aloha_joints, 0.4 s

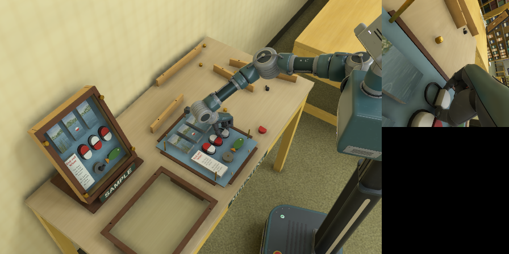R joints 71 18 -105 58 87 -104 148, 496 -144 23, -35 15 -93, -38 -93 -1, 22, tips 13 20 124, 15 69 125, 7 46 63, -10 42 56, -22 42 50. Torso joints 775. Base. Camera 374 899 1326, 16 -61 -77, -97 -26 0
[1.235, 0.313, -1.838, 1.009, 1.511, -1.819, 2.585, 0.23, 0.013, 0.020, 0.124, 0.015, 0.069, 0.125, 0.007, 0.046, 0.063, -0.010, 0.042, 0.056, -0.022, 0.042, 0.050, 0.775, 0.000, 0.000, 0.000]

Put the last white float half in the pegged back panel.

[1.287, 0.352, -1.841, 1.107, 1.537, -1.850, 2.614, 0.38, 0.014, 0.009, 0.124, 0.014, 0.083, 0.125, 0.007, 0.045, 0.068, -0.010, 0.040, 0.059, -0.022, 0.041, 0.053, 0.774, 0.000, 0.000, 0.000]
